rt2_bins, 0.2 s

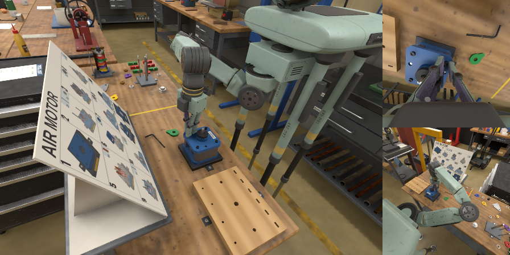R 552 49 80, 0 0 -100, 28 -96 0, 9. Base. Camera 812 504 524, -39 -66 -64, -89 46 7

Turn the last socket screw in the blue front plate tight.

0 128 130 128 128 128 37 241 128 128 128
